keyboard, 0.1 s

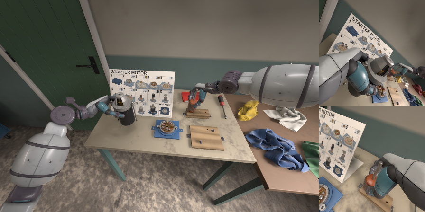R 216 489 555, -30 95 -5, -15 0 99, 46, tips 21 24 153, 34 90 155, 9 91 154. L -186 431 439, 95 30 -6, -4 -8 -100, 77, tips 13 -11 153, 32 -106 155, 8 -110 155. Base. Camera 610, 0 69 73, 100 0 0

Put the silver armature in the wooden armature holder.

R> f2 x15 L> x14
